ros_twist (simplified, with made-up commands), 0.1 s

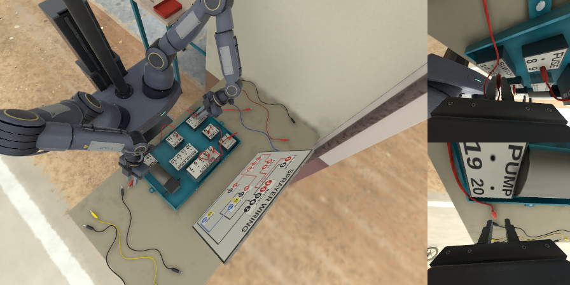R 347 -253 52, 9 -47 -88, 99 17 1, 26. L 334 158 70, -34 -60 -73, 87 -50 0, 10. Base. Camera 689 -186 946, -22 31 -93, 73 68 5

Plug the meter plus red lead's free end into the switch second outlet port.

right_twist: {linear: {x: -0.017, y: -0.019, z: -0.059}, angular: {x: -0.01, y: 0.03, z: 0.04}}
right_gripper: {position: 0.026}
left_twist: {linear: {x: 0.000, y: 0.000, z: 0.000}, angular: {x: 0.00, y: 0.00, z: 0.00}}
left_gripper: {position: 0.000}
cmd_vel: {linear: {x: 0.000, y: 0.000}, angular: {z: 0.00}}
